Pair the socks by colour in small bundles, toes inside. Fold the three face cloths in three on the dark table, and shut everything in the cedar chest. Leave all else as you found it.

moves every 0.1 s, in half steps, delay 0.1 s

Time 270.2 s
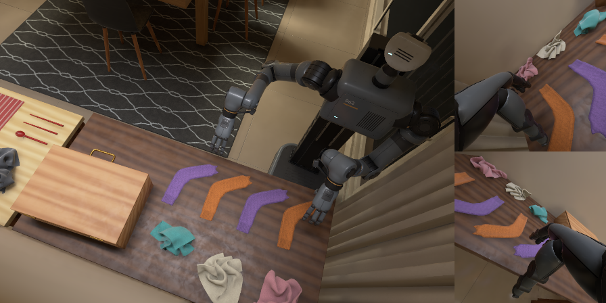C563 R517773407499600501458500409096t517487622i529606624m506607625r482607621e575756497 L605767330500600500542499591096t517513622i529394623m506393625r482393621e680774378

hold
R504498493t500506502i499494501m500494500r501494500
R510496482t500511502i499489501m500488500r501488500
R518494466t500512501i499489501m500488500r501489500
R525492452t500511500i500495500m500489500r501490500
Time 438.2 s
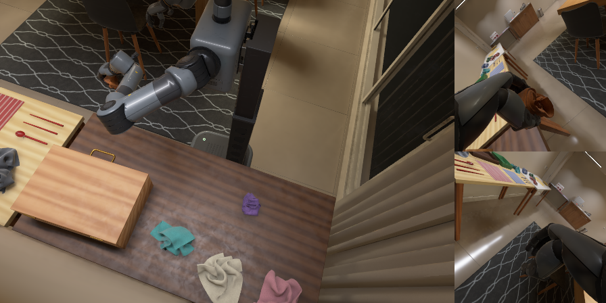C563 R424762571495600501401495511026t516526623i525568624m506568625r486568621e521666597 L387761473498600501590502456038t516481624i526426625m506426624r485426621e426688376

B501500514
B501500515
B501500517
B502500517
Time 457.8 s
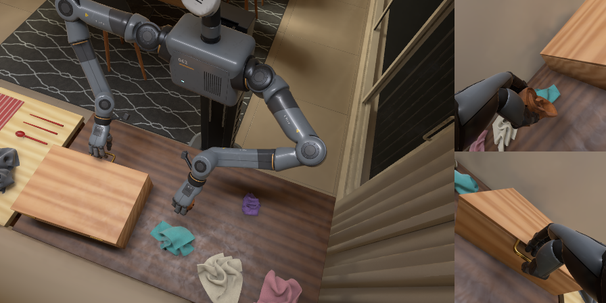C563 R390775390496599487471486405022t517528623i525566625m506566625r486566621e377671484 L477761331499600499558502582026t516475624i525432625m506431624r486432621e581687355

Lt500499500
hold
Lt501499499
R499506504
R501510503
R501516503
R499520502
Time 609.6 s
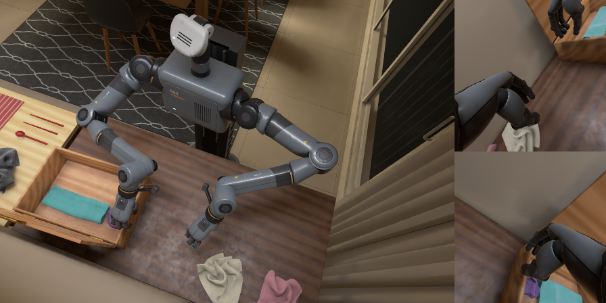C563 R436765312500600500463500407030t517524624i526570625m506570624r485570621e386739398 L500764303500600500566500575030t517476624i526430625m506430624r485429621e601701361

B500500571
B500500565
B500500558
R497500501 B500500548
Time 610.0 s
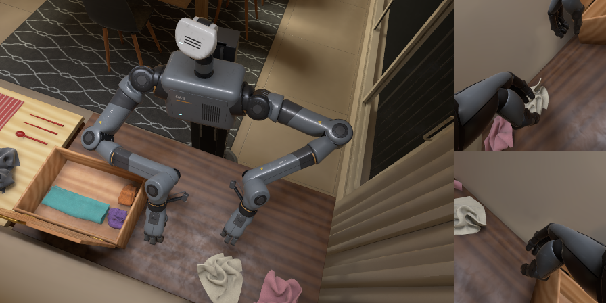C563 R464765303500600500484500401030t517524624i526570625m506570624r485570621e397739377 L529764307500600500549500587030t517476624i526430625m506430624r485429621e614701384

B500500536
L497500501 B500500525
L496500499 B500500513
R494500501 L496500499
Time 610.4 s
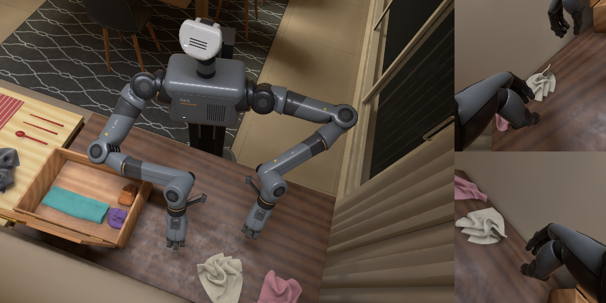C563 R477765301500600500493500400030t517524624i526570625m506570624r485570621e402739370 L542764311500600500540500591030t517476624i526430625m506430624r485429621e618701393

hold
hold
hold
hold
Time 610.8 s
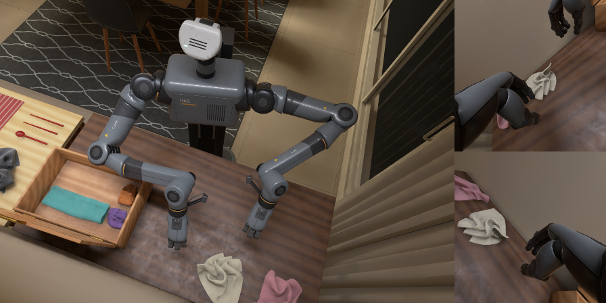C563 R477765300500600500494500400030t517524624i526570625m506570624r485570621e402739369 L542764311500600500540500592030t517476624i526430625m506430624r485429621e618702394

R506502494
R513506487497502501500
R522510478494504501500
R527514470493504500500
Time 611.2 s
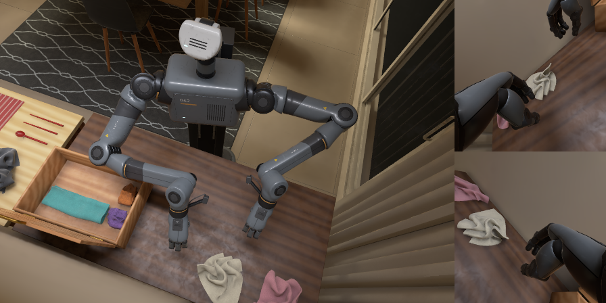C563 R479766299500600499493499400030t517524624i526570625m506570624r485570621e405739368 L542764311500600500540500592030t517476624i526430625m506430624r485429621e618702394

R532518466490504500500
R533524465490504500500
R531526465490504500500
R528528466492504502500
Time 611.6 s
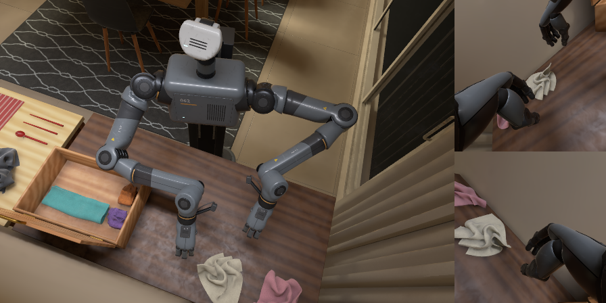C563 R486771291499600493490493401030t517524624i526570625m506570624r485570621e413740364 L542764311500600500540500592030t517476624i526430625m506430624r485429621e618702394

R526530469492504502500
R523532470491504499500
R522534471491502499500
R518536473490502500500
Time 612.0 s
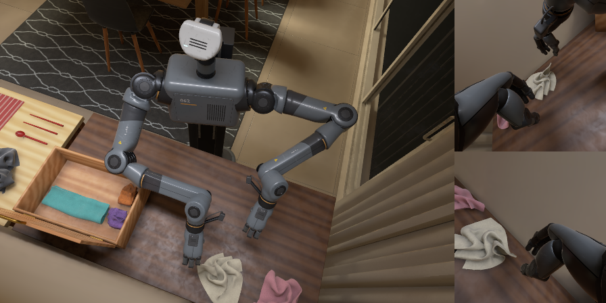C563 R492778284498599487487487402030t517524624i526570625m506570624r485570621e420742363 L542764311500600500540500592030t517476624i526430625m506430624r485429621e618702394

R517540475490504500500e525504495
R514542476492504502500
R512544479493502500500
R508548481496500499500
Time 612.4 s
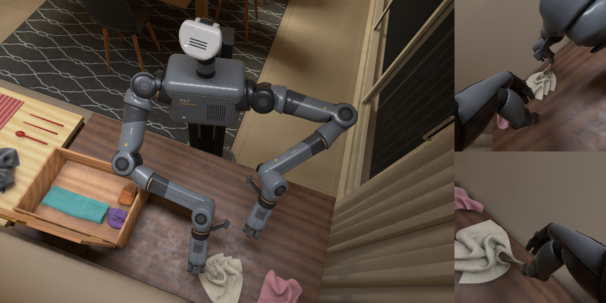C563 R495785279497598482485482403030t517524624i526570625m506570624r485570621e424743362 L542764311500600500540500592030t517476624i526430625m506430624r485429621e618702394

R503546485497500501500
R500540490
R499530494
R498518496
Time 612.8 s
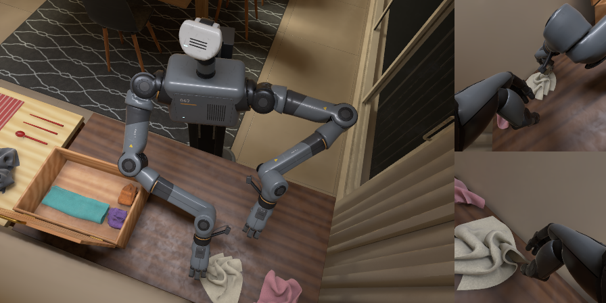C563 R496795275496598480485480403030t517524624i526570625m506570624r485570621e428745363 L542764311500600500540500592030t517476624i526430625m506430624r485429621e618702394

R499508497
hold
hold
Rt500504500i500496500m500497500r500497500
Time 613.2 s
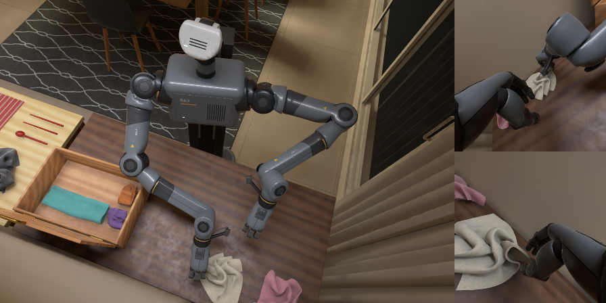C563 R496798275497598480485479403030t517524624i526570625m506570624r485570621e429746363 L542764311500600500540500592030t517476624i526430625m506430624r485429621e618702394

R499500502t500505500i500495500m500495500r500495500
Rt500502500i500499500m500500501
Rt501508498i500495498m500498499
Rt500501500i500497500m500497500r500497500
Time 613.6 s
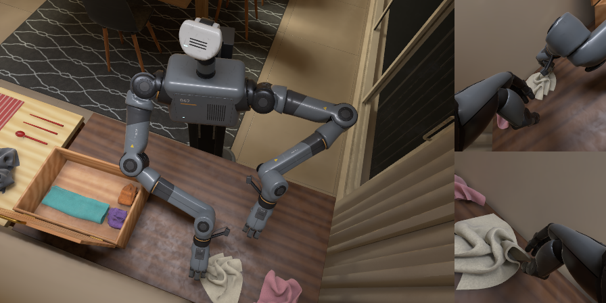C563 R496798275497598480485479403022t517529623i525566624m506568625r486565621e429746363 L542764311500600500540500592030t517476624i526430625m506430624r485429621e618702394

Rt500503500i500496500m500495500r500496500
Rm500496501r500497500
Rt500508498i500496499m500498499
Rt500500501i500499500m500498499
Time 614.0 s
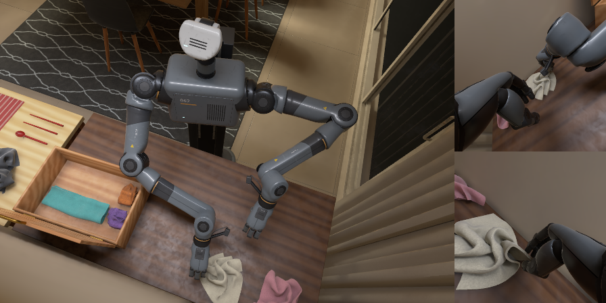C563 R496798275497598480485479403013t517533623i525561624m506562625r486562621e429746363 L542764311500600500540500592030t517476624i526430625m506430624r485429621e618702394

Rt500503499i500498499m500498499r500496500
Rt501507498i500495499m500496499r500494500
Rt501513496i499493498m500495499
Rt501512496i499493498
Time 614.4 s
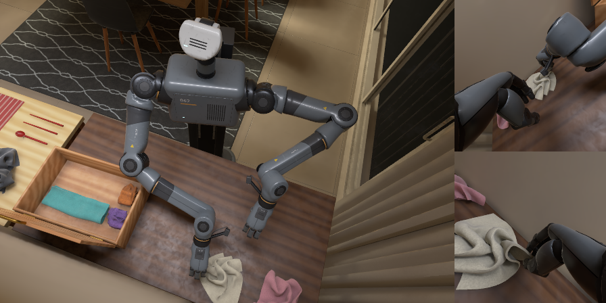C563 R496798275497598480485479403002t518540621i524557623m506558623r487557621e429746363 L542764311500600500540500592030t517476624i526430625m506430624r485429621e618702394

Rt502519492i499489496m500494498r500498500
Rt503522490i499486495m500493498r500498500
hold
Rt503522489i499485494m500493497r500498500
Rt503523489i499484494m500492497r500498500
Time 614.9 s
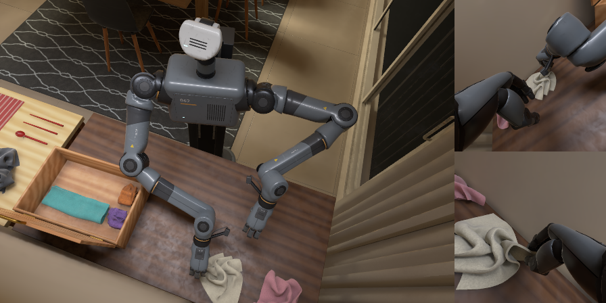C563 R496798275497598480485479403000t517542621i524556624m506556623r487554621e429746363 L542764311500600500540500592030t517476624i526430625m506430624r485429621e618702394

Rr500498500
Ri499484493m500492497r500498500
Rt504524488i499483493m500491496r500498500
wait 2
R500498500t504525488r500499500
R500490500 L502498501501498503500
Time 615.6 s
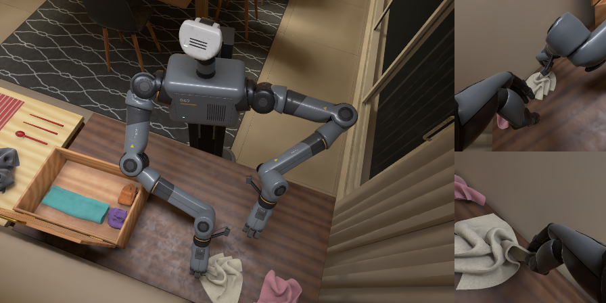C563 R496798275497598480485479403000t517542621i524555624m506555624r487551621e429746363 L542764311500600500540500592030t517476624i526430625m506430624r485429621e618702394

R499478502m500491496 L502498501502496504500
R499464504 L503498502503496507500
R499452504i499483492e487482491 L506496502503494509500
R497442505e483478489 L508496503504492512500
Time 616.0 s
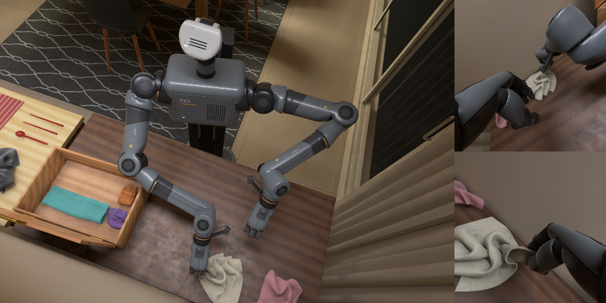C563 R496792275497598480485479403000t517542622i524555624m506555624r487550621e428745363 L542764312496600501537500593030t517476624i526430625m506430624r485429621e619701395

R496438507r500499500 L507496504505490513500
R496436509 L505498503505490513500
R496436509 L503496502505490513500
R493436510500502500500 L505498503504490512500
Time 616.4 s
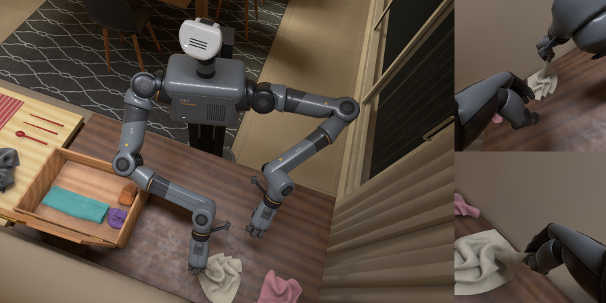C563 R495778277497598479485479403000t517542622i524555624m506555624r487549621e424741361 L543763312486599504531500595030t517476624i526430625m506430624r485429621e619697397

R491438510497504501500e487480491 L503498502504492512500
R492436512497504501500 L502498504504492512500
R491438513497504501500 L502498504504490512500
R488438514497504501500 L502498504503490514500
